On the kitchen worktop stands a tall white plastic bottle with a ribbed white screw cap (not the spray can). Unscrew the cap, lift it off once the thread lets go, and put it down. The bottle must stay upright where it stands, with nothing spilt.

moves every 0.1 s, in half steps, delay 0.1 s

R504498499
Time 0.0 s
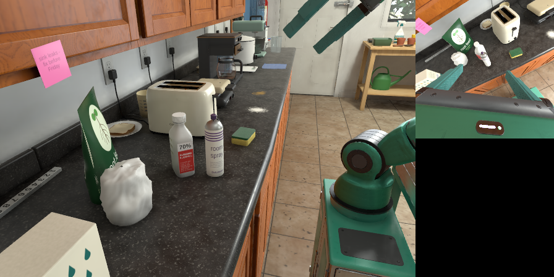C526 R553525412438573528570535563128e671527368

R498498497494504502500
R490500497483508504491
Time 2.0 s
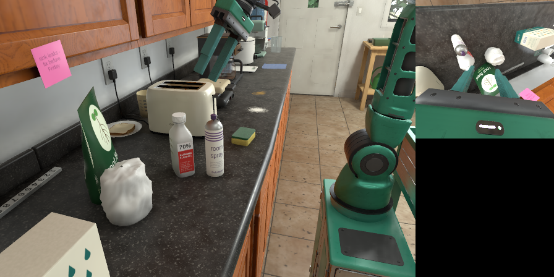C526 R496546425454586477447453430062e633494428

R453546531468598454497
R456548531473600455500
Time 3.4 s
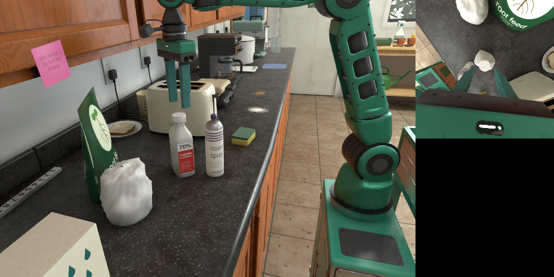C526 R478568439500600500441500581059e584499433

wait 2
R504498499
hold
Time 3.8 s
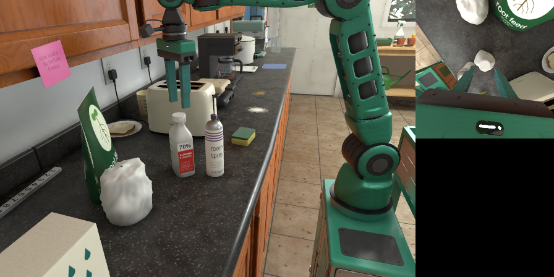C526 R478568439500600500441500580059e584499433

hold
R503500498500500500472
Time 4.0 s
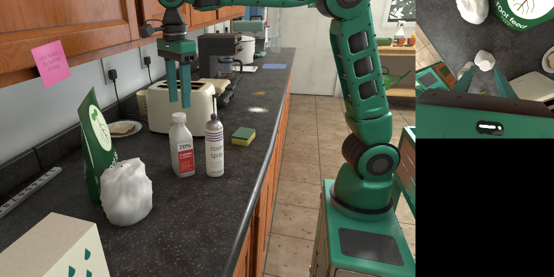C526 R478568439500600500441500580059e585499433

R500508497
R498518494
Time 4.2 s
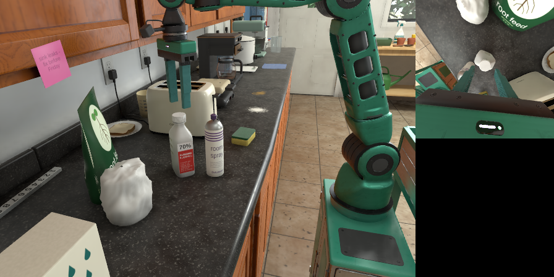C526 R478568439500600500441500580058e585499433

R497522492
R498522494
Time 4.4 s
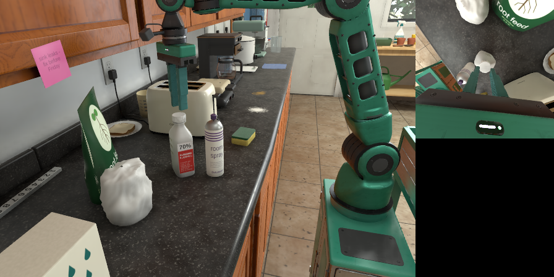C526 R477571438500600500441500580031e584499433

R500522497
R502522499
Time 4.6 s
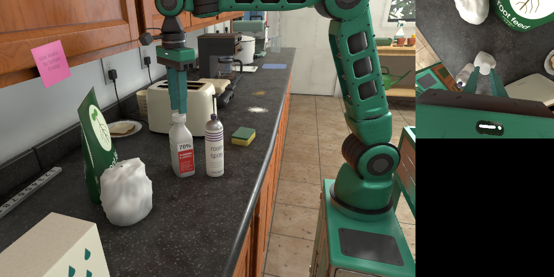C526 R477573438500600500441500580031e584499432

R502524499
R502528499
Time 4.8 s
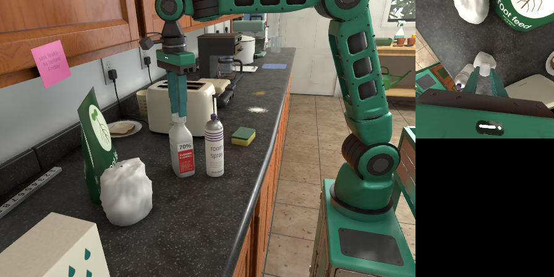C526 R477575438500600500441500580031e584499432

R502530499
hold
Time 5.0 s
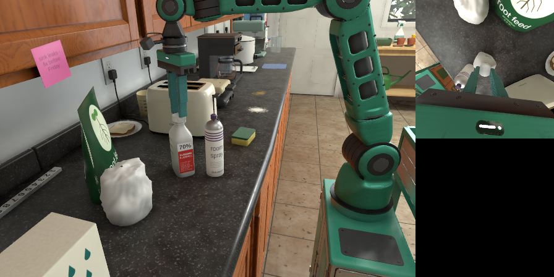C526 R477575438499600500441500580031e584499432

hold
R502536499
R502542499
R502544499500498497500
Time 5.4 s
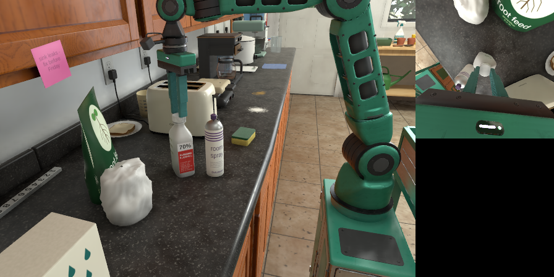C526 R477575438499600500441499580031e584499432

R502544499500496497500
R502546499500492497500
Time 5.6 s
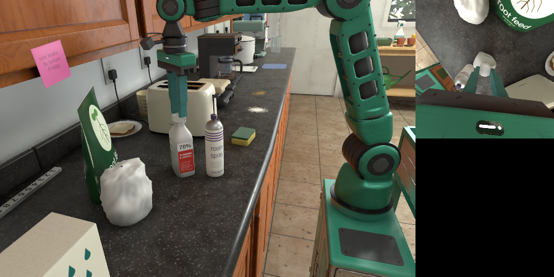C526 R477575438499600500440499580031e584499432

R502546499500488497500
R502546499500486497500
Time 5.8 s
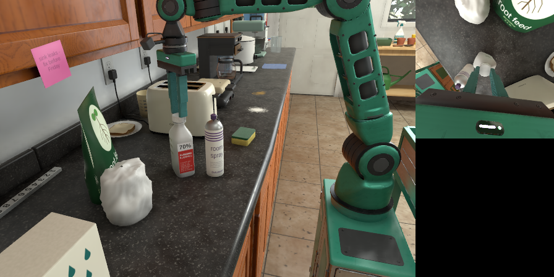C526 R477575438499600500439499579031e584499432

R502546499500486497500
R502546499500486497500
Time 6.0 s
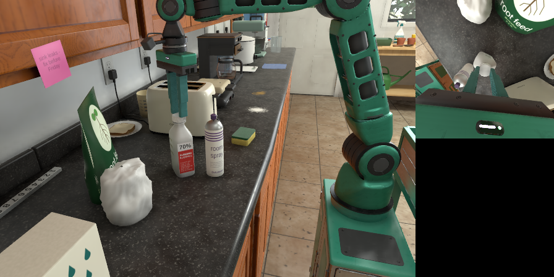C526 R477575438499600500436499577031e584499432

R502546499500484497500
R502546499500482497500
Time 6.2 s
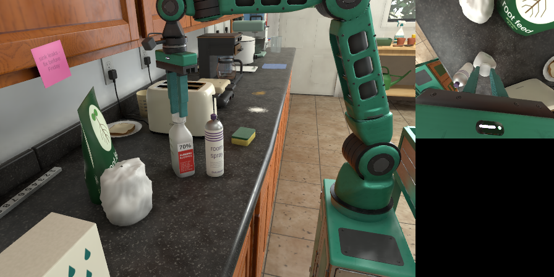C526 R477575438499600500433500574031e584499432

R502546499500482497500
R502546499500482497500
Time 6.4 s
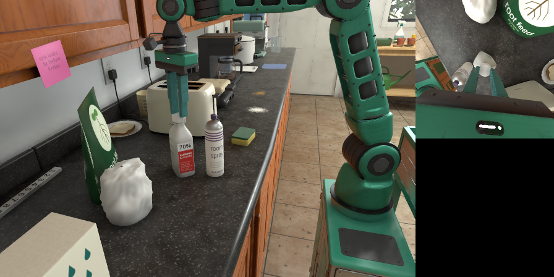C526 R477575438499600500429500571031e584499432

R502546499500480497500
R502546499502478499500
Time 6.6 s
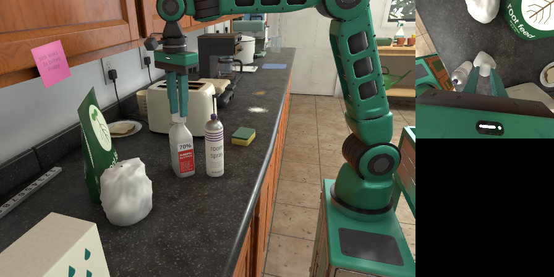C526 R477575438499600500426500567031e583499432

R502544499502476499500
R502544499500474497500
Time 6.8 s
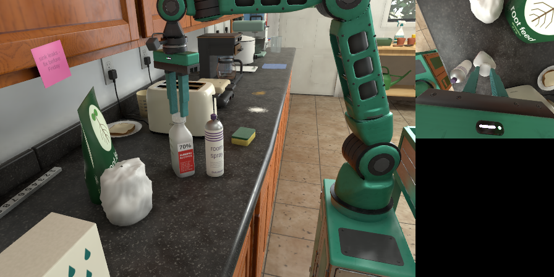C526 R477575438498600500421499562031e584499432

R502542499500472497500
R502530499500472497500
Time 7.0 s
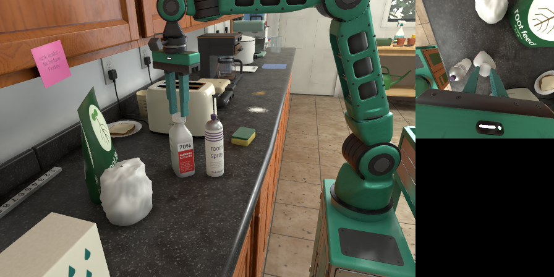C526 R477575438499600500416499555031e583499432

R502518499502474499500
R503504498502484499500
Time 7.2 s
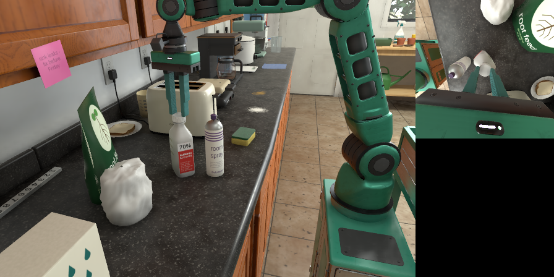C526 R477575438500600500412500547031e583500432

R503492498500492500521
R503488498
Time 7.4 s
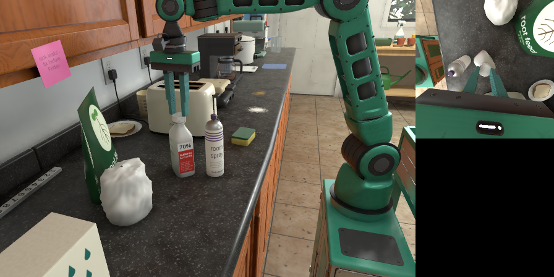C526 R477575438500600500410500543031e583500432

R503488498
hold
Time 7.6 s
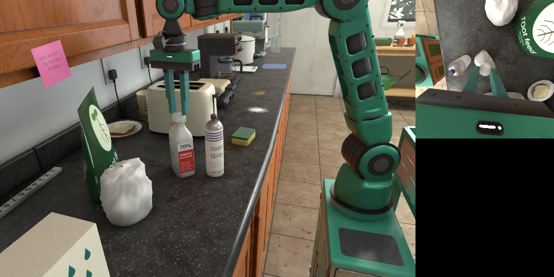C526 R477574438500600500409500542037e583500432

R503496500
hold
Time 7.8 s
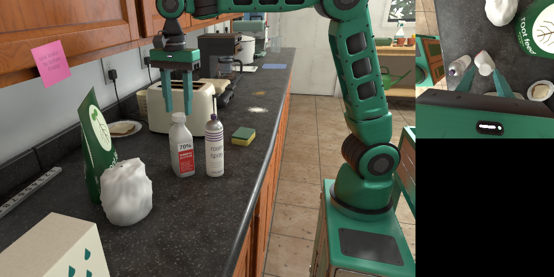C526 R477574438500600500409500542052e583500432

hold
hold
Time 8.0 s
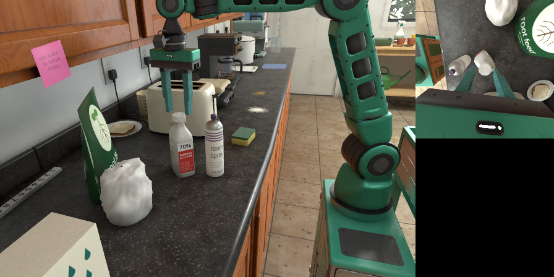C526 R477574438500600500409500542052e583500432

hold
R502510499
R502522499
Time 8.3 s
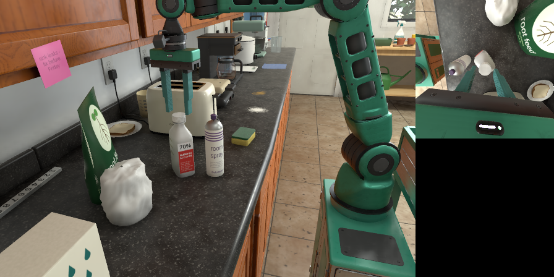C526 R477574438500600500409500542052e583500432

R502524499
R503516498
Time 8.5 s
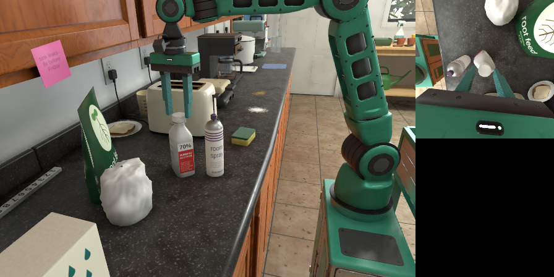C526 R477577438500600500409500542052e583500432

hold
hold
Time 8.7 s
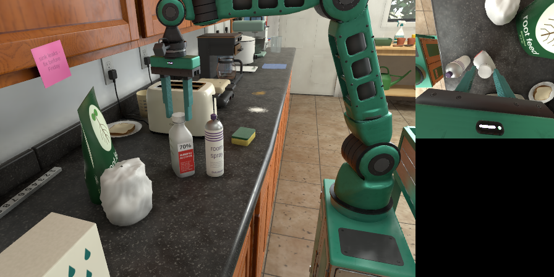C526 R477578438500600500409500542052e583500431

R502498499
R502498499500500500460
R502498499500500500460
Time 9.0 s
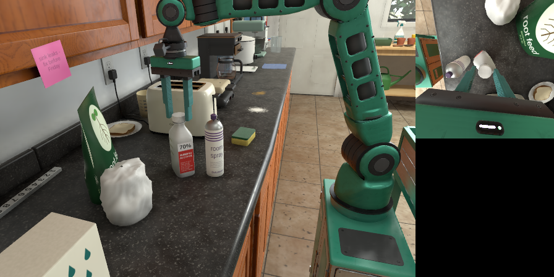C526 R477578438500600500409500542052e583500431

R504498499500500500460
hold
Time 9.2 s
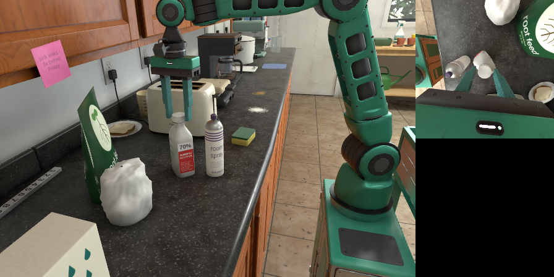C526 R477578438500600500409500542052e583500432

R502498499500500500460
R502498499500500500490
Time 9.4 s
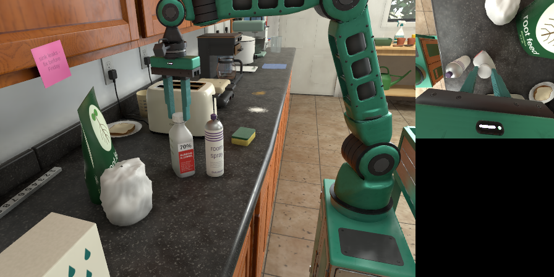C526 R477578438500600499409500542039e583500432

R502498499501500502490
R503498498501500502490
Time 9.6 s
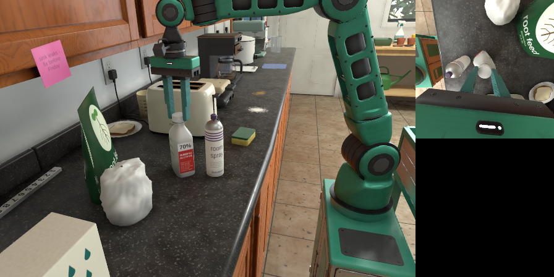C526 R477578438500600499409500542039e582500432

hold
hold
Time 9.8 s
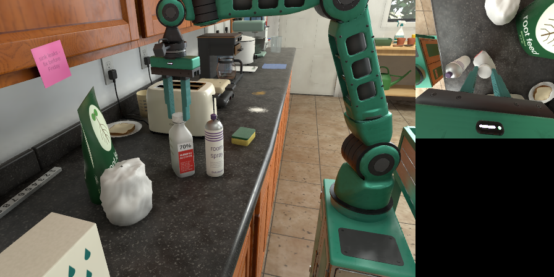C526 R477578438500600500409500542039e583500431

hold
hold
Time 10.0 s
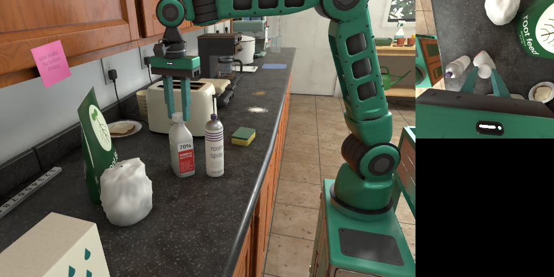C526 R477578438500600500409500542039e583500431

hold
R503514500
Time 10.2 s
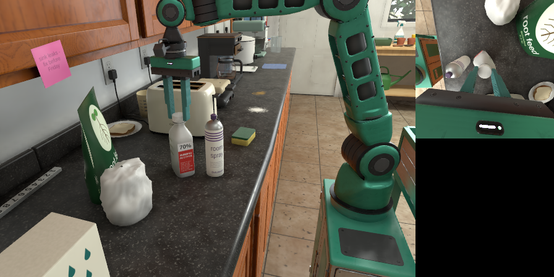C526 R477578438500600500409500542039e583500431

R502526499500496500500
R502526499502484499500
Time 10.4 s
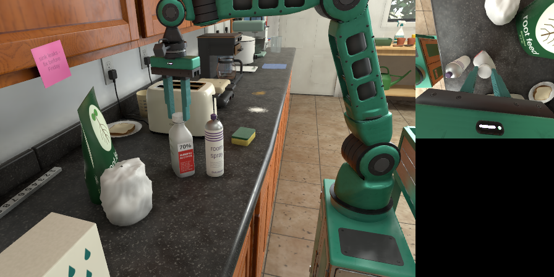C526 R477578438499600500409500542039e583500431

R502524499502466499500
R503524498500434500500
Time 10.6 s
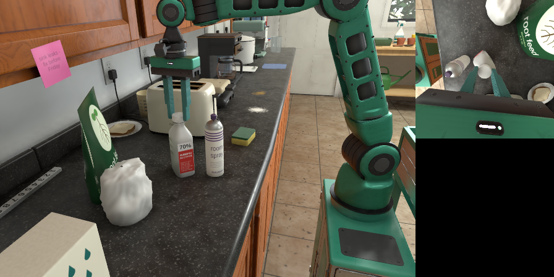C526 R477578438500600500407500538039e582500431

R503524498502406499500e455518488
R503524498503392500500e451520483
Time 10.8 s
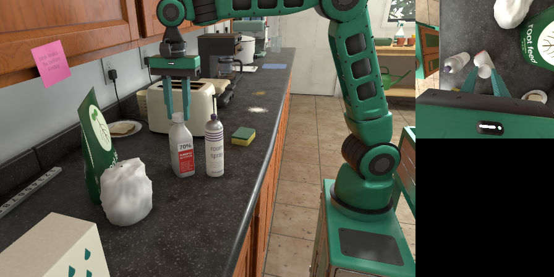C526 R477578438500600499402500518039e582500431

R503526498502390499500
R503526498500388500500
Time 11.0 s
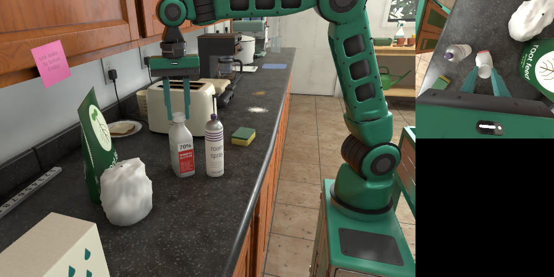C526 R477578438500600500402500480039e581500430

R503526498502388499500
R503526498502388499500
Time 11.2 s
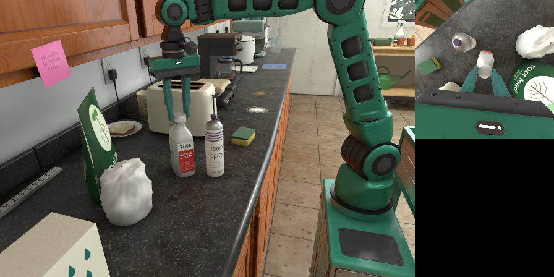C526 R477578438499600500418499443039e579501429

R503526498502388499500
R505526497502390499500
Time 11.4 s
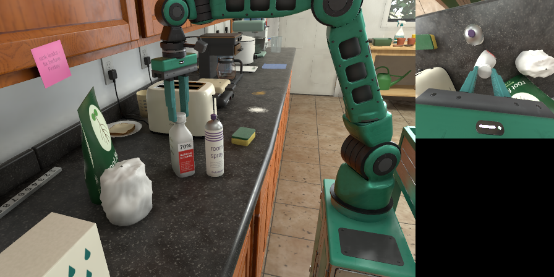C526 R477578438499600500447500415039e578502428

R505528497502388499500e434530486
R503528498500388497500
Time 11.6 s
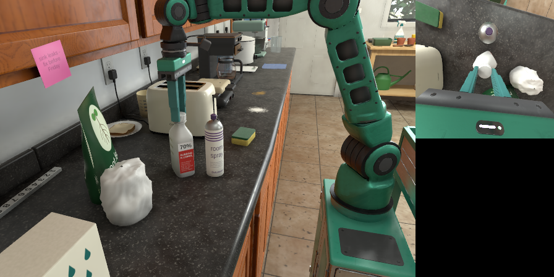C526 R477578438499600500483500401039e576502427

R503528498500390497500
R506528498502390499500e450526489
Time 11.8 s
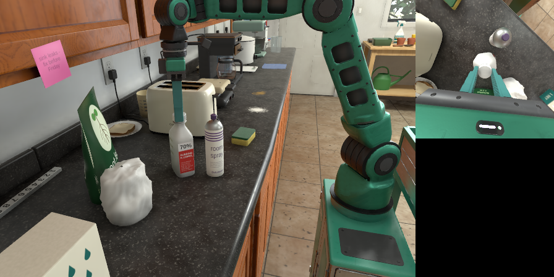C526 R477578438499600500523500403039e573504426

R504528499502390499500e459522490
R503530498502390499500e461520493
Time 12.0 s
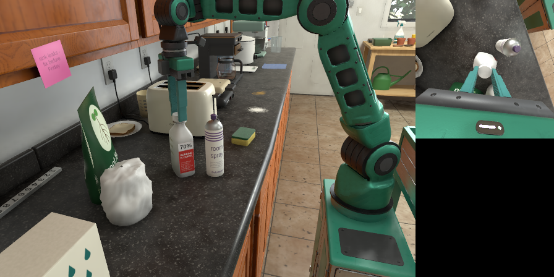C526 R477578438499600499559500419039e571505426

R503530498503388498500e461520493
R502530499503388498500e461520491
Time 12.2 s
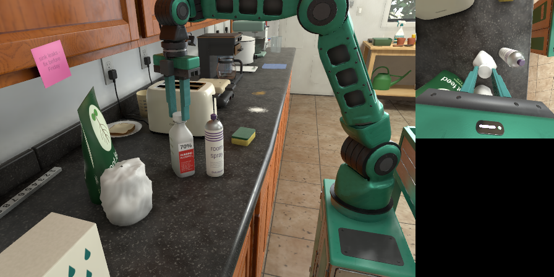C526 R477578438499600499585501448039e571505426

R502530499502388499500e461520491
R502530499502390499500e461520491
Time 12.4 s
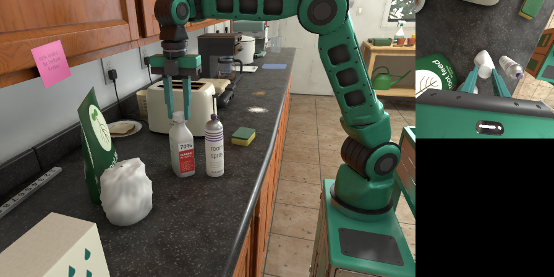C526 R477578438499600500599501486039e571505426

R502530499502388499500e463520489
R502530499502390499500e461520491
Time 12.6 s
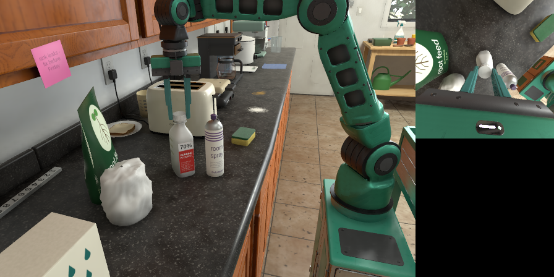C526 R477578438499600500597501526039e571505426

R502530499502390499500e461520491
R502530499502414499500e461520491
